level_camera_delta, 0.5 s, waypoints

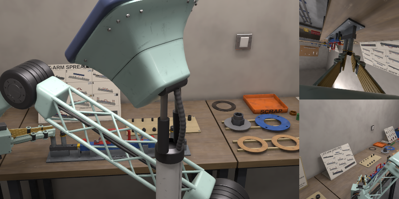R -425 743 1278, 81 17 57, -58 0 82, 20. Base. Camera 869, 0 42 91, 100 0 0

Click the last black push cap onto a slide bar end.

R501490500500500500513 B500500500
